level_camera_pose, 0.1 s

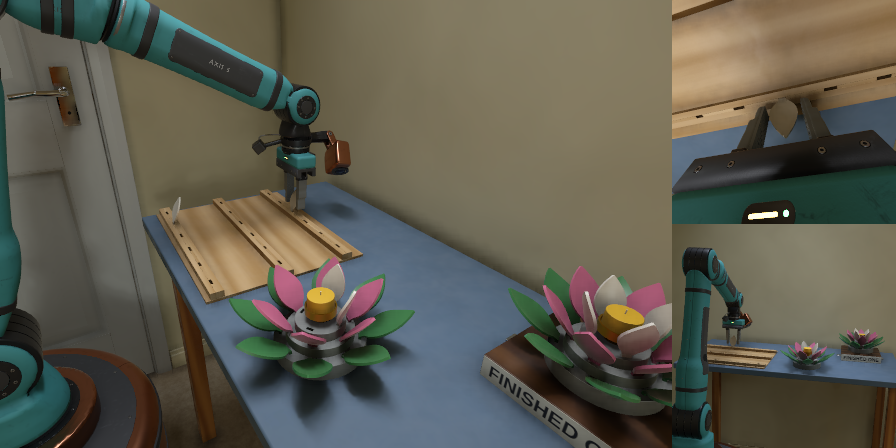R -90 360 898, -3 100 -2, -54 0 84, 46. Camera 406, 1 42 91, 100 -2 0
R477590475497600498446500584046

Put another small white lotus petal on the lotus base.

R478590475497600498446500584029
